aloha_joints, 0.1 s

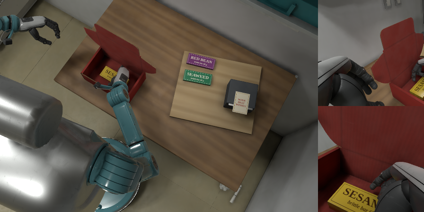R joints 10 11 -44 99 -6 -53 69, 421 8 33, 8 49 -87, 99 -16 0, 45, tips 15 5 125, 16 88 125, 6 44 74. L joints 7 40 6 113 78 -73 -7, 420 253 212, -5 -47 -88, -87 46 -20, 26, tips 15 -26 124, 21 -67 125, 4 -67 125. Torso joints 406. Base. Camera 34 -368 1328, 25 11 -96, 38 -92 0
[0.130, 0.692, 0.101, 1.971, 1.369, -1.268, -0.129, 0.27, 0.015, -0.026, 0.124, 0.021, -0.067, 0.125, 0.004, -0.067, 0.125, 0.180, 0.191, -0.766, 1.731, -0.099, -0.931, 1.211, 0.47, 0.015, 0.005, 0.125, 0.016, 0.088, 0.125, 0.006, 0.044, 0.074, 0.406, 0.000, 0.000, 0.000]

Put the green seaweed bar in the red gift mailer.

[0.130, 0.692, 0.101, 1.971, 1.369, -1.268, -0.129, 0.27, 0.015, -0.026, 0.124, 0.021, -0.067, 0.125, 0.004, -0.067, 0.125, 0.186, 0.208, -0.764, 1.794, -0.079, -0.986, 1.206, 0.47, 0.015, 0.005, 0.125, 0.015, 0.089, 0.125, 0.006, 0.044, 0.074, 0.406, 0.000, 0.000, 0.000]
